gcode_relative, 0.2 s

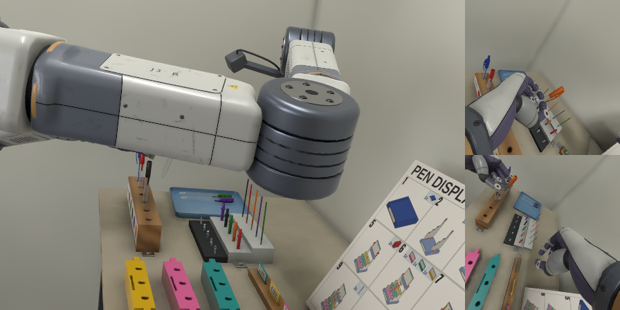R 577 -56 1003, 0 0 -100, 52 86 0, 3, tips 15 34 124, 16 60 125, 6 44 74, -10 40 66, -21 39 60. L 505 169 972, 76 -56 -33, -60 -80 -3, 0, tips 17 -36 106, 19 -56 108, 7 -45 63, -10 -42 56, -22 -42 51. Camera 12 -866 1245, 50 84 -23, 87 -48 13

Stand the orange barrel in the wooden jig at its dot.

T1 G91 G1 X0.0 Y0.0 Z0.0 A0.0 B0.0 C0.0 S3.3
T2 G91 G1 X-22.4 Y-16.8 Z-8.4 A-4.9 B-5.6 C-1.8 S0.0
